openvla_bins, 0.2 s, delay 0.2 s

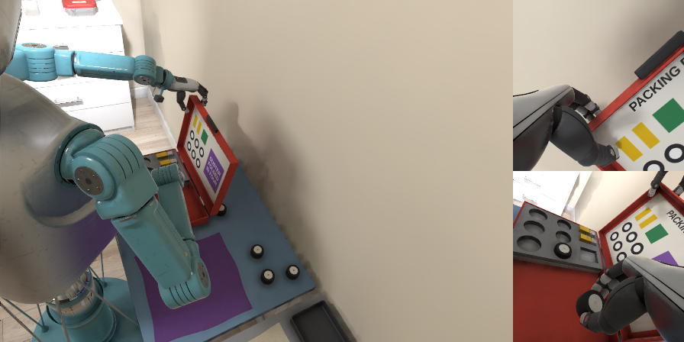R -275 84 1077, -20 71 68, 14 -66 74, 35, tips 15 21 125, 21 71 125, 4 71 126. L -220 -232 1170, 11 57 82, -88 44 -19, 50, tips 15 -14 124, 21 -79 125, 4 -79 125. Base. Camera 986, 16 -68 -72

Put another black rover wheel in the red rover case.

105 106 149 129 132 130 55 128 127 128 128 128 128 128 128 128 128 128 128 128 128 128 132 128 128 128 128 128 128 128 128 128 128 128 128
